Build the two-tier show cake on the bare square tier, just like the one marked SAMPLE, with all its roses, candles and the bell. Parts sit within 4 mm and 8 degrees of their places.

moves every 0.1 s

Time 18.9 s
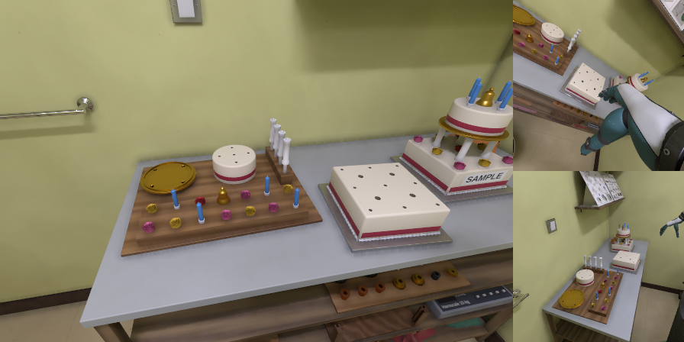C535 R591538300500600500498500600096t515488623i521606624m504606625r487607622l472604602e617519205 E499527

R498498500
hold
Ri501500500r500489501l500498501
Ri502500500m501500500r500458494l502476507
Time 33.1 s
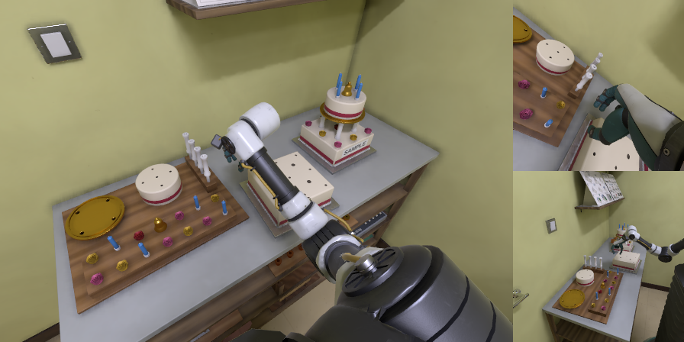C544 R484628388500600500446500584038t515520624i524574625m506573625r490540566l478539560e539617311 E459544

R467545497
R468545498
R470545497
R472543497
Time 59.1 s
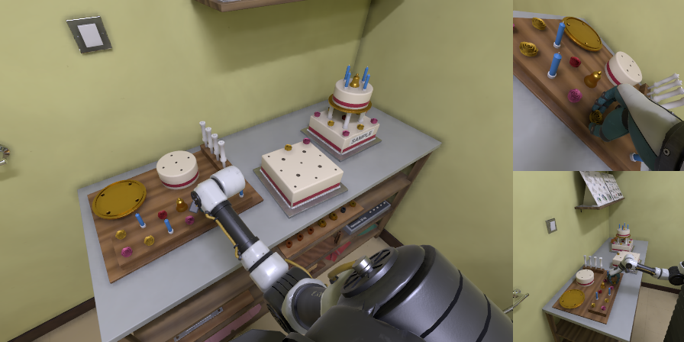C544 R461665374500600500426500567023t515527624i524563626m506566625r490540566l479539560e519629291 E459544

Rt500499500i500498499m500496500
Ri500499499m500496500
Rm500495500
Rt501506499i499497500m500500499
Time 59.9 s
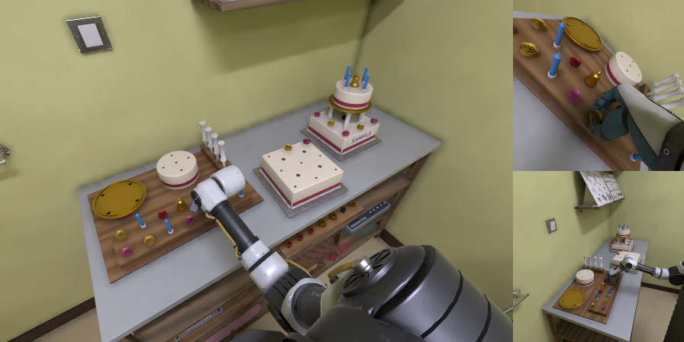C544 R461664374500600500426500567020t515527624i524561626m506563625r490540563l479539557e519629291 E459544

R501466500501501500500r500500497
R504456501500502500500l500500498
R511450505500503500500t501511497i499494498r500500497l500500498
R519451510500505500500t501512497i499493498m500496499l500500498
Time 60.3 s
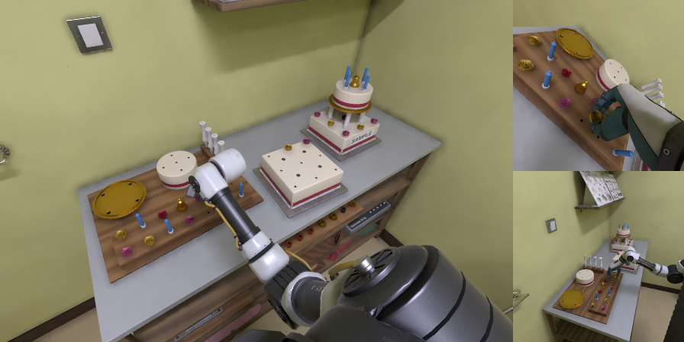C544 R463648375500600500427500569020t515527625i524561626m506563625r490540560l479540554e520627295 E459544

R527455515500508500500t501514496m500495498r500501497l500501498
R534460518499510500500i499492497l500501498
R539467520500512500500t502514496m500494498
R543472523500513500500r500501499l500501499
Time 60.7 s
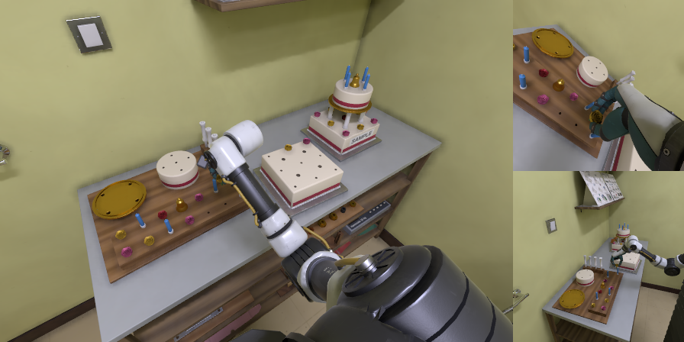C544 R474634381499600500435500576019t514528624i524561625m506563625r490541557l478541552e531622306 E459544

R545479523500513499500l500501499
R546482524500513499500
R546486524500514500500r499501499
R548489526500515500500
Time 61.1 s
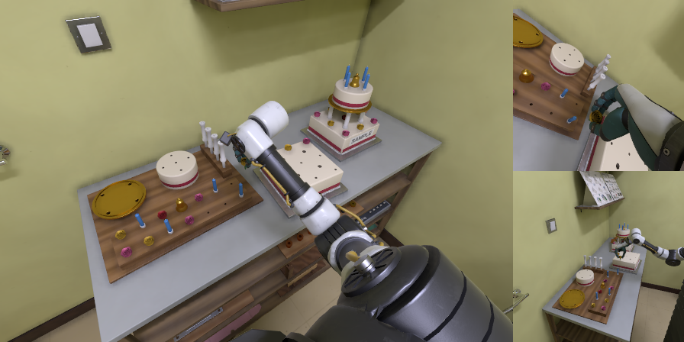C544 R495625393500600500453500588019t514528624i524561625m506563625r490542557l478542551e548614313 E459544

R548492526500515500500
R548495526500514500500
R548498525500514500500
R548499525501514500500
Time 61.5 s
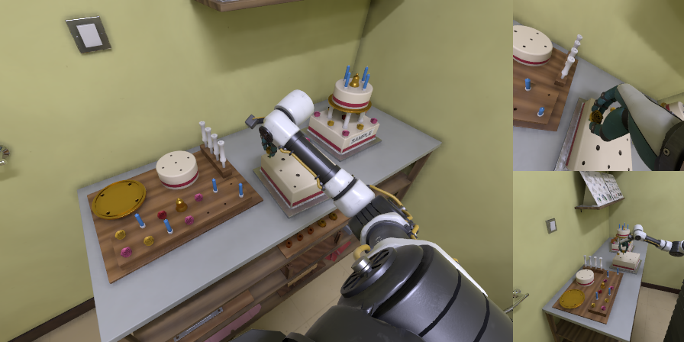C544 R512624402500600499470500595019t514528624i524561625m506563625r490542556l478542551e564603317 E459544

R548501526501515499500
R549503526501515499500
R548506526500514500500
R547508525500514500500
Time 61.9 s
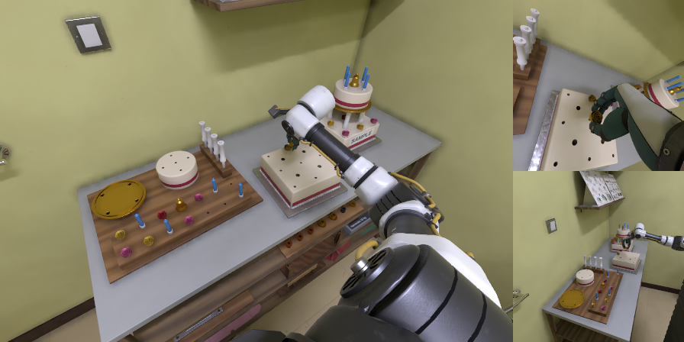C544 R534626415500600500492500600019t514528624i524561625m506563625r490542556l478542551e571595319 E459544

R546511525500514500500
R546514524501514499500
R543519523501513499500
R539523521501512499500
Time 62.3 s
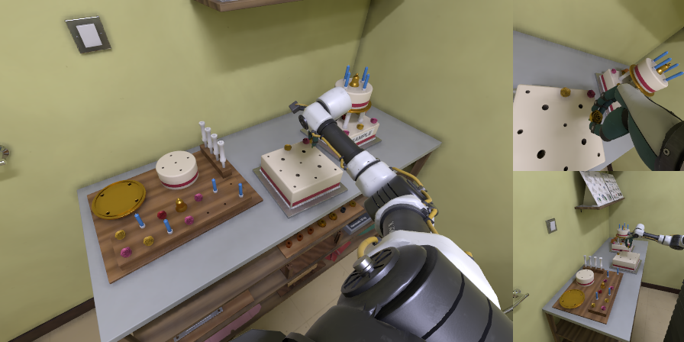C544 R553632425499600500512500599019t514528624i524561625m506563625r490542556l478542551e567594321 E459544

R528525515500509499500
R517524508501506499500
R506515502
R501505499
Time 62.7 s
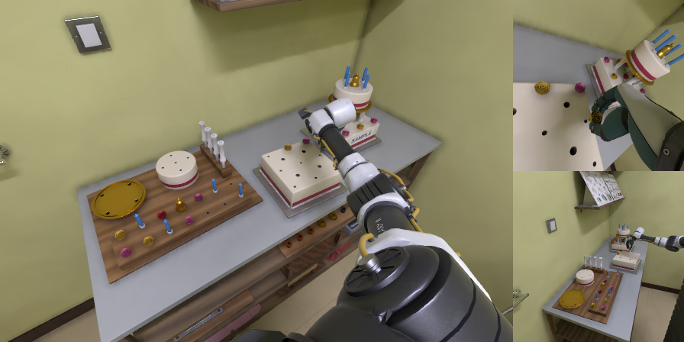C544 R562642430499600500521500598019t514528624i524561625m506563625r490542556l478542551e560596324 E459544

hold
hold
hold
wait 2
R498498497
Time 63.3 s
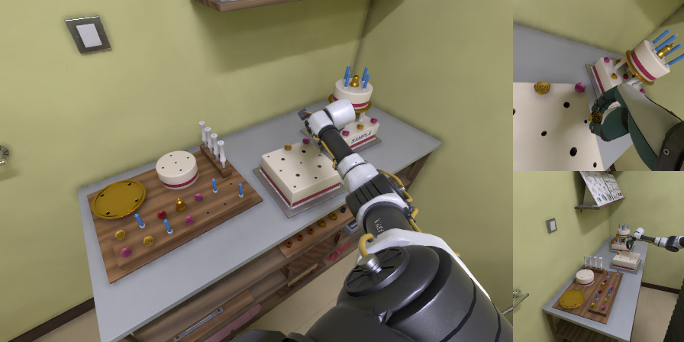C544 R562642430500600501521499598019t514528624i524561625m506563625r490542556l478542551e560596324 E459544

R497498496
R497499496
R499501497
R499503498t503514497i498491498r500501500
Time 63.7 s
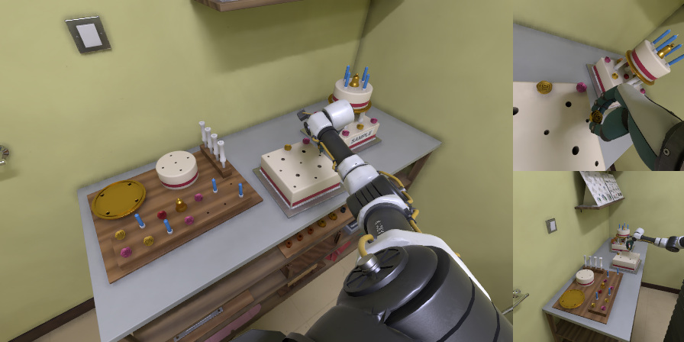C544 R561642429500600501521499598019t514528624i524561625m506563625r490542556l478542551e561597324 E459544

R499504498
R499504498
R500504498
R500504498
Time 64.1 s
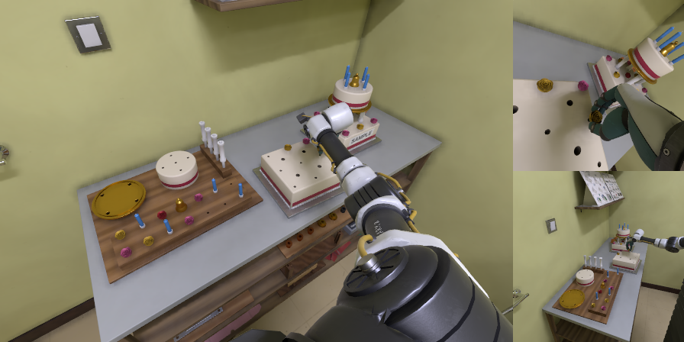C544 R561645429500600501521500598019t515528625i524561626m506563625r490543556l478542551e560597323 E459544

R499504498
R499504498
R500504498
R500504498500500500500
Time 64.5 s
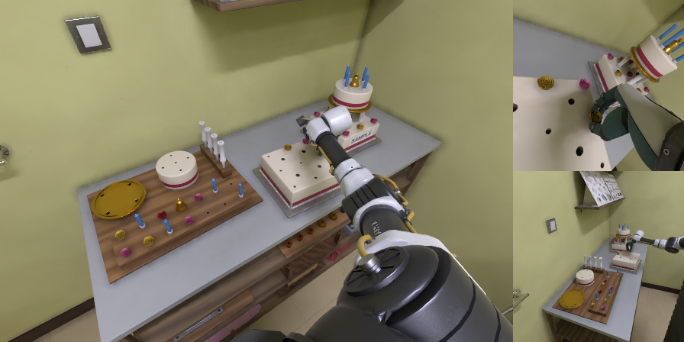C544 R561647429500600500521500598019t515528625i524561626m506563625r490543556l478542551e558598323 E459544

R500504498
R499504498
R499504498
R499503498
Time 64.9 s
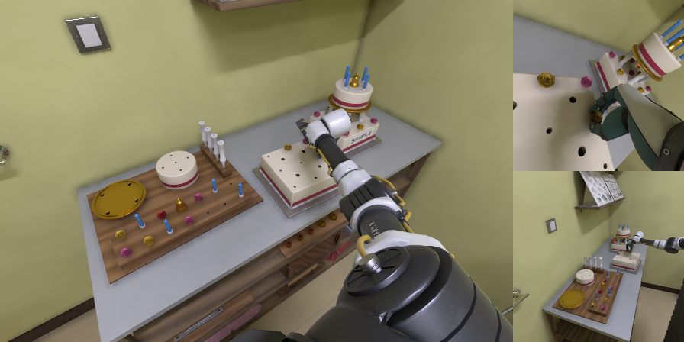C544 R561650429500600500521500598019t515528625i524561626m506563625r490543556l478542551e557599324 E459544

hold
hold
Rt501510498i499494498m500496499
Rt500503499i500498499m500499499
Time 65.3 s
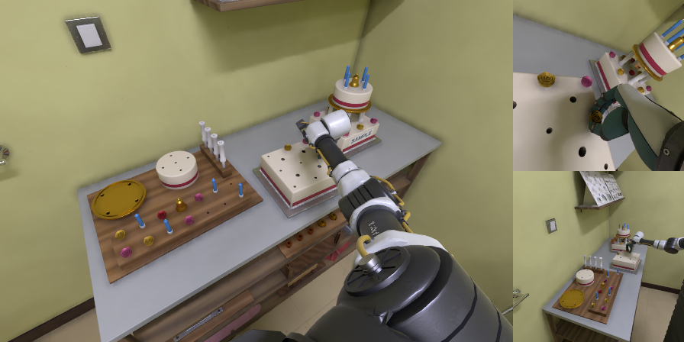C544 R561650430500600501521499598019t515528625i524561626m506563625r490543556l478542551e557599324 E459544

Rt500499500i500501500m500501500
Rt500496500i500503500m500503500
Rt500495500i500506500m500505500
Rt500492500i500512500m500509500r500498504l500500503
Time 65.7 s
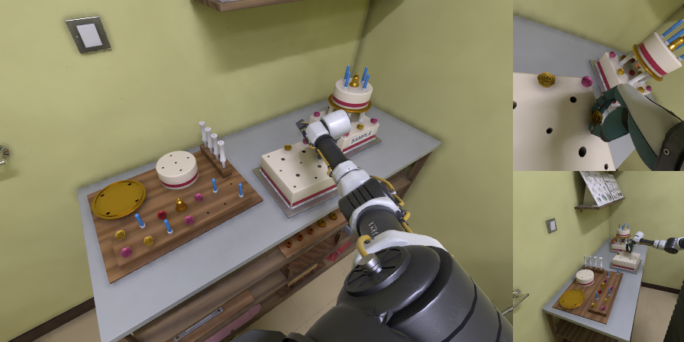C544 R561650430500600500521500598025t515525624i524564626m506566625r490543556l478542551e557599324 E459544

Ri500512499m500506500r500499504l501498505
Rt500494500i499509499m500503500r500498507l500499503
R500497498i499503499l501498505
R500489498i499498500r500499505
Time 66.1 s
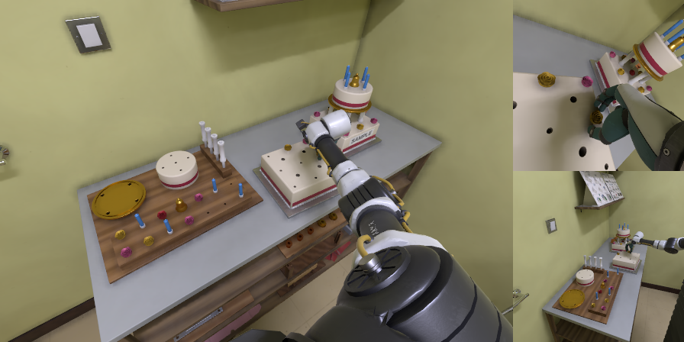C544 R561650429500600500521500598039t515519624i524575625m506572625r490540563l478540556e557599324 E459544

R499477498t500496500i500499501m500502500r500500502
R495462498500499500500t500501500i500499501r500500502l500500502
R489453497500497500500
R476452495500494500500t500503500
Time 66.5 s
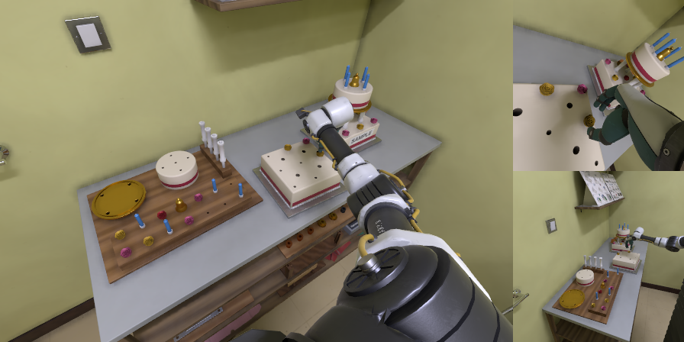C544 R559638429500600500519500598041t515518624i524574626m507574625r490540566l478539559e561596324 E459544

R464458493500491500500
R452470491500488500500
R445482489500486500500
R442493488499485500500
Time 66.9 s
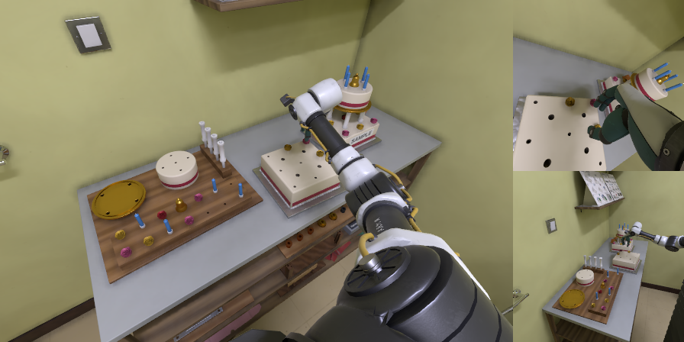C544 R542626426500600501504499600039t515520624i524574626m507574625r490540566l478539560e559596325 E459544

R442499487499485500500
R442504485500485501500
R443508483500485501500
R445511482500485500500
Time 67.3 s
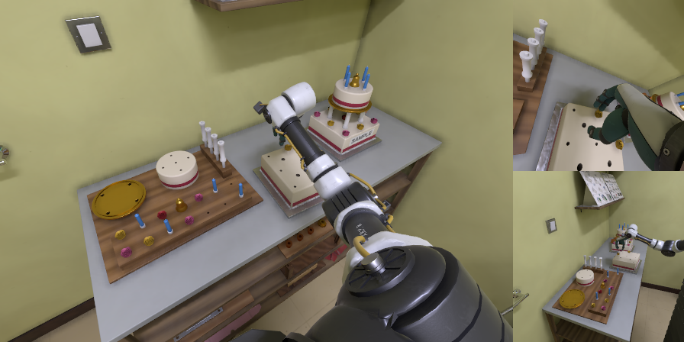C544 R518627421500600500483500598039t515520624i524574626m507574625r490540566l478539560e548603324 E459544

R446513481500485500500
R446515479500486500500
R448516478500486500500
R449518477500486500500
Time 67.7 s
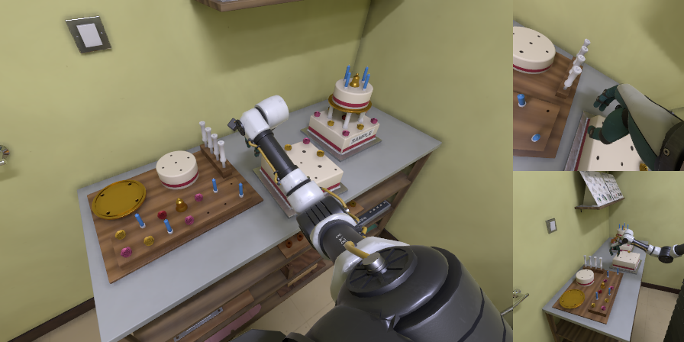C544 R496634413500600500463500593039t515520624i524574626m507574625r490540566l478539560e535610320 E459544

R450519476500486501500
R451520475500486501500
R452521474500486500500
R453522473500486500500
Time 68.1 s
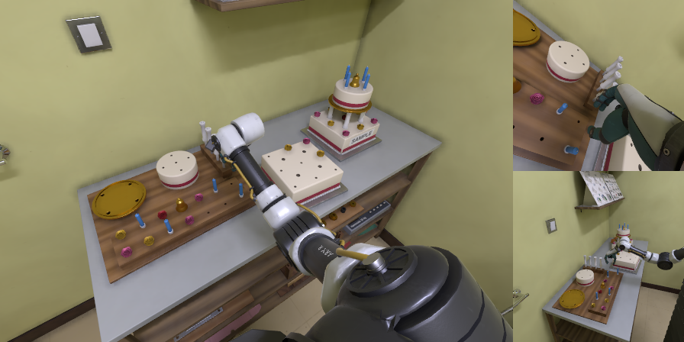C544 R479642405500600500447500585039t515520624i524574626m507574625r490540566l478539560e523615314 E459544

R453523472500486500500
R455524472500487500500
R458523473500488501500
R466522477500490501500
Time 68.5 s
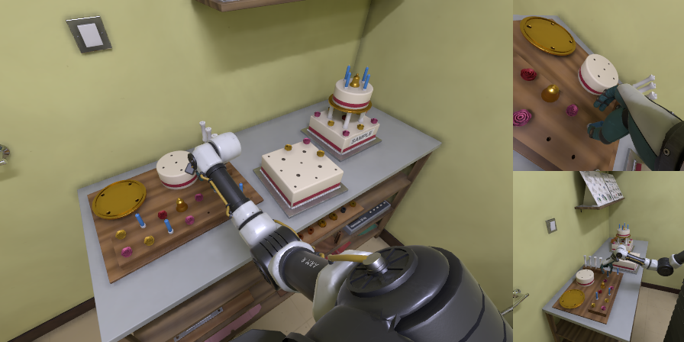C544 R458653393500600500430500572039t515520624i524574626m507574625r490540566l478539560e511618307 E459544

R476518483501493500500
R487510490500496500500
hold
hold
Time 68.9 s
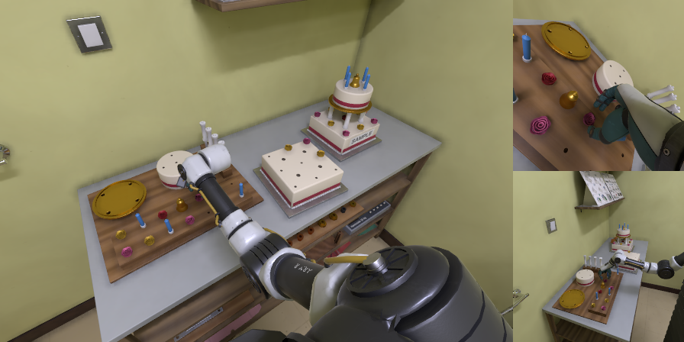C544 R451659389500600500426500567039t515520624i524574626m507574625r490540566l478539560e508619304 E459544

hold
R500498498
hold
hold
hold
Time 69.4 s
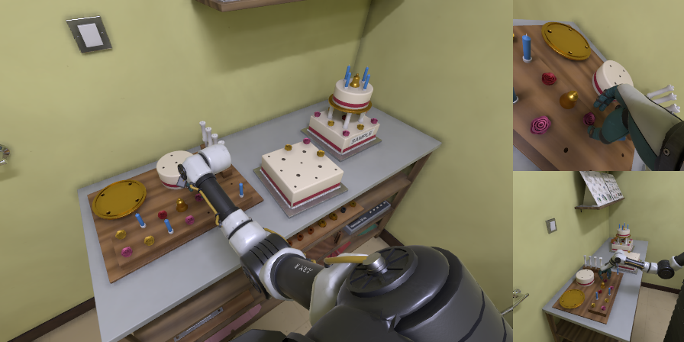C544 R451659389500600500426500567039t515520624i524574626m507574625r490540566l478539560e508619304 E459544

R500506498
R500514498
R500516498
R500512499
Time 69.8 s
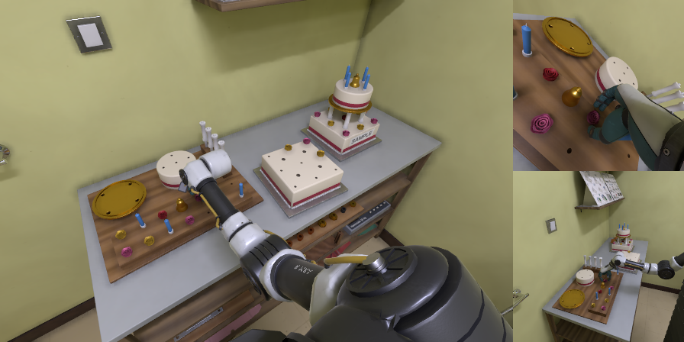C544 R451664389500600499426500567039t515520624i524574626m507574625r490540566l478539560e507619304 E459544

R500506499
R500501498501500500500
hold
Rt500505500i500494500m500495500
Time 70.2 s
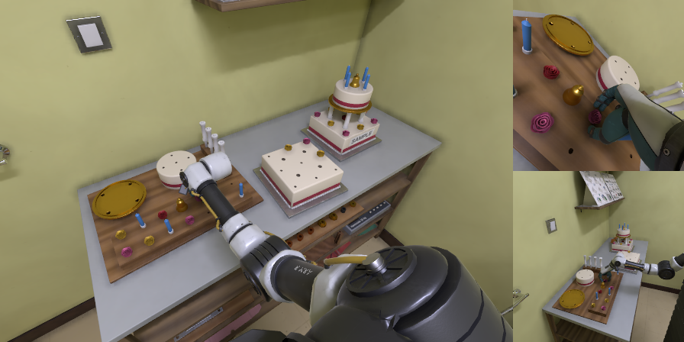C544 R451665389500600500426500567039t515520624i524574626m507574625r490540566l478539560e507619303 E459544

hold
R500499499i500499499m500495500
Rt500504500m500495500
Rt500504500m500495500
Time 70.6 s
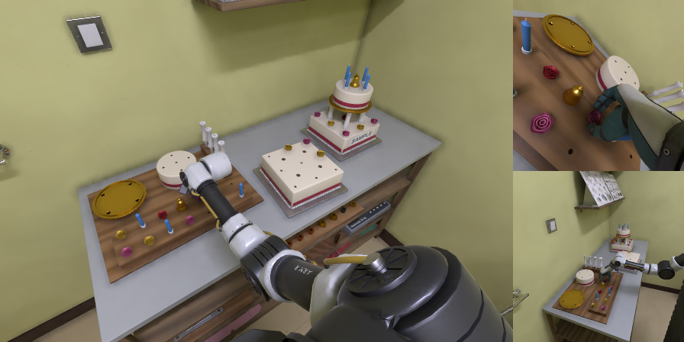C544 R451665389500600500426500567030t515525624i524572625m507567625r490540566l478539560e507619304 E459544

Rt500504500m500495500
Rt500505500i500501500m500495500
Rt500505500m500495500
Rt500503500m500498500
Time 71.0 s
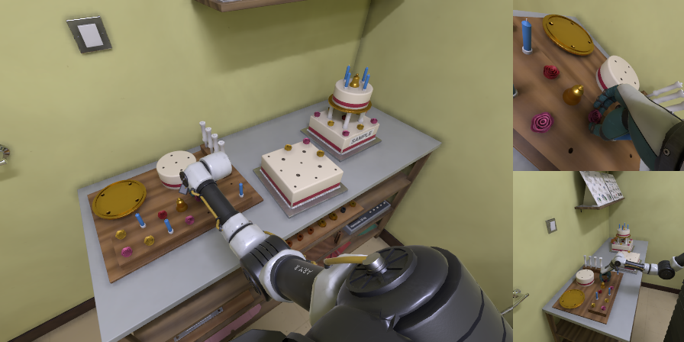C544 R451665389500600500426500567026t515527625i524573625m507562626r490540566l478539560e507619304 E459544

Rt500506498i500498500m500498499r500500499
Rt501512497i500496500m499496498r500500497l501500497
Rt501516495i499494499m499494497
R500494499t501513496r500500497
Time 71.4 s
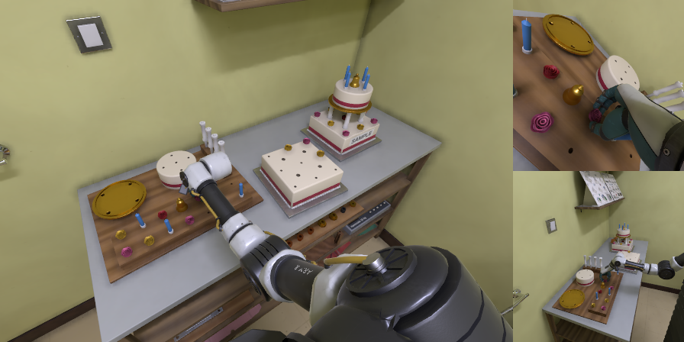C544 R451665389500600500426500567022t515529624i523569625m506562625r490540564l479539557e507619304 E459544

R500485499t501513496i500496499m500492496r500500497l501501498
R500472500t500509498i500498500m500491497l501501498
R501460500r500500497l500500498
R505452502500501500500t499510498r500500497l500500498
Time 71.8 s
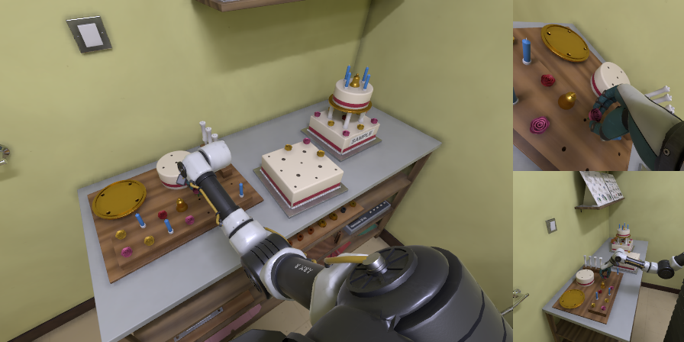C544 R452656389500600500426500567020t516530624i523568624m506563626r490540561l479540555e508619304 E459544

R511447506500503500500l500500498
R519449512500505500500t499512496m500491496r500501497l500501498
R528456517500507500500i500498499l500501498
R536465523500509500500t498507498i500499500m500493497
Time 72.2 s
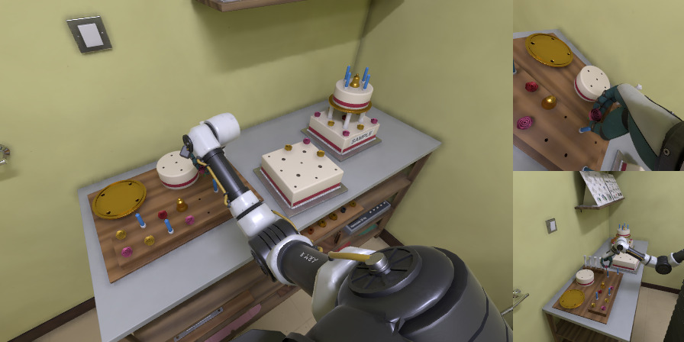C544 R461635395500600501431499573020t516531624i523567624m506563626r490541557l478541552e512615311 E459544

R541474526499510500500r500501499l500501499
R545484528499511500500i500500501l500501499
R546492528500511500500r500501499
R546498528501511500500
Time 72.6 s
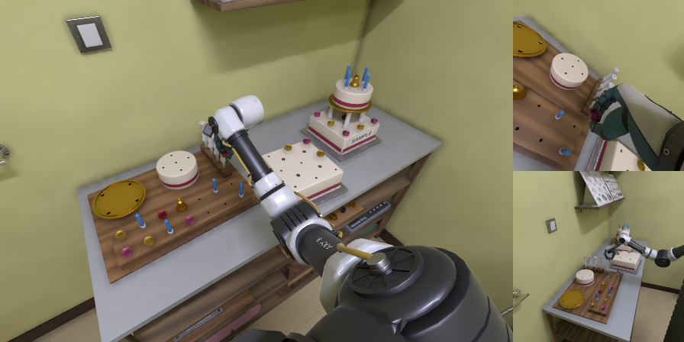C544 R477630405499600500442500581021t515530624i523568625m506563626r490542556l478542551e523611319 E459544

R546502528501511499500t499506499i500501500m500494498r499502499
R546506528500511499500t499504499m500495498r500501500l501500501
R545509528500511500500r500500501l501499501
R544513528501511500500i500501500
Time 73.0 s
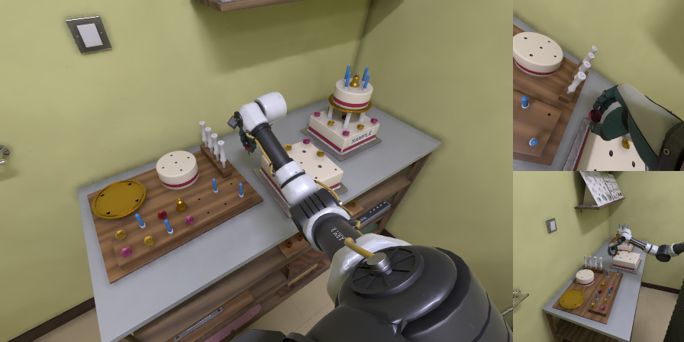C544 R498634419500600499457500590022t515529624i523569625m506563626r490542557l479541552e532606323 E459544

R543515527501511500500t499507499m500494498
R538516522501510500500t499508498i500499499m500494497
R530516517501508500500t500510497i500498499m500493497r500501499l500501499
R519512510t500511497i500498499m499492497
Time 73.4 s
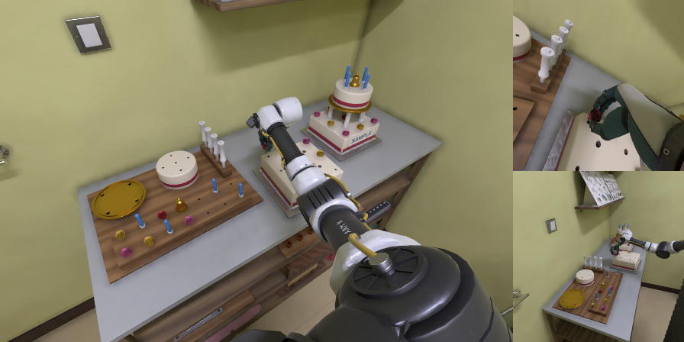C544 R512641428499600500468500595020t515530624i523568624m507563625r490543557l478542551e536602326 E459544

R508504504500502499500t500511497i500498500m499491497
Rt500510498
Rt499507498i500499500m500492497
R500498498501500500500
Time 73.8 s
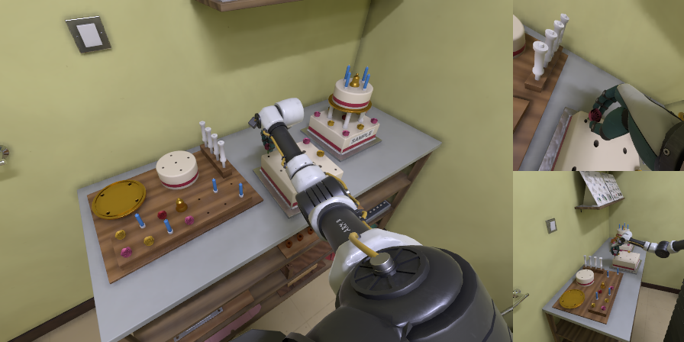C544 R513642429500600499469500595020t515530624i523567625m506563626r490543556l478542551e536601327 E459544

hold
hold
hold
hold
R501497496502500500500
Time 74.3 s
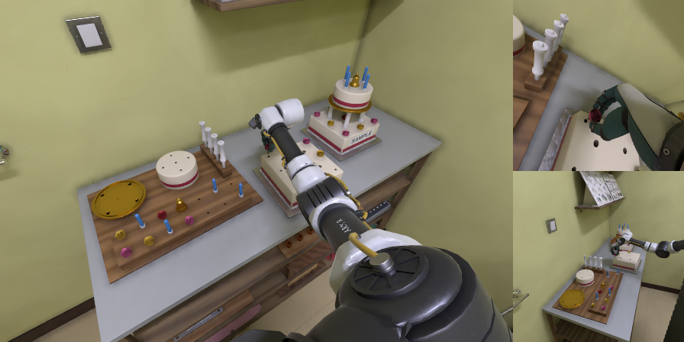C544 R513642429500600500469500595020t515530624i523567625m506563626r490543556l478542551e536601327 E459544

R502498494503500500500
R503501495503500500500
R501503497
R500503498
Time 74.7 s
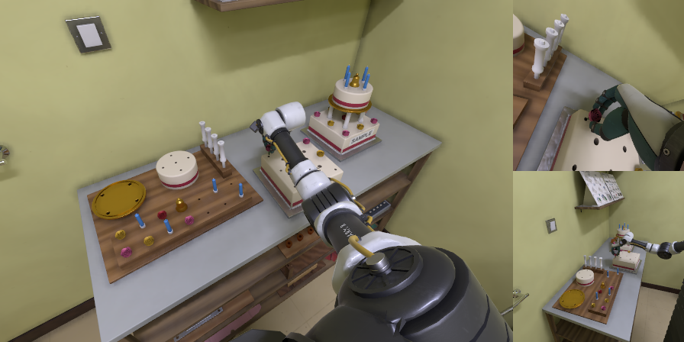C544 R514643428500600504470496595020t515530624i523567625m506563626r490543556l478542551e539603325 E459544

R499504498
R499504498
R499504498
R500504498
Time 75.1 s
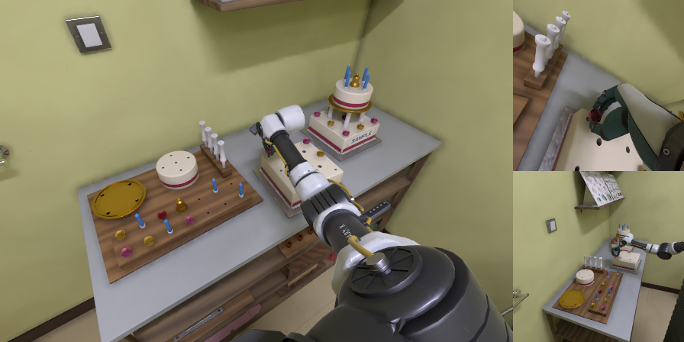C544 R514645428500600504469497595020t515530624i523567625m506563626r490543556l478542551e538604325 E459544

R501504498
R501504498
R500504498
R499504498
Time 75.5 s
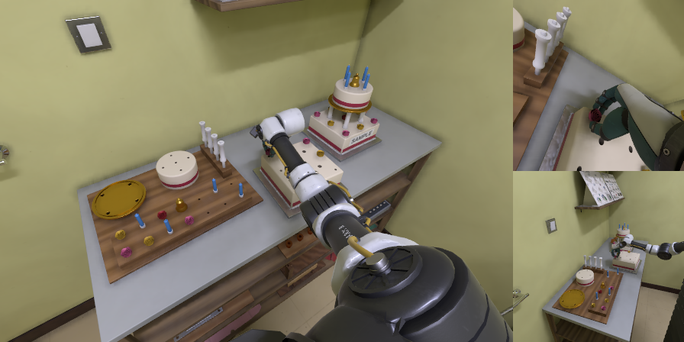C544 R514648428500600503469497595020t515530624i523567625m506563626r490543556l478542551e538604324 E459544

R500504498
R500504499
R500504498
R499502498
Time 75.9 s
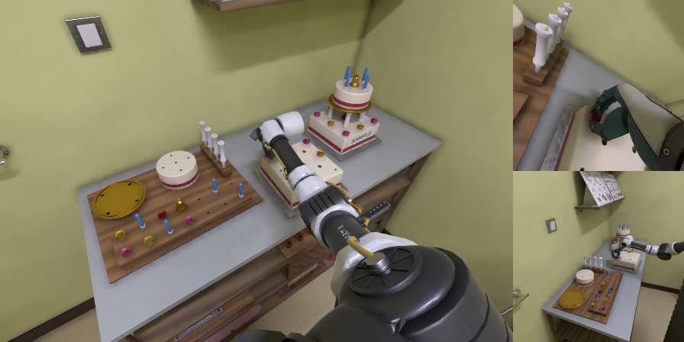C544 R514650428500600503469497595020t515530624i523567625m506563626r490543556l478542551e537605324 E459544

hold
R500500498t500509498m499491496
Rt501510498i499499500
Rt501512497i499498499m500490495
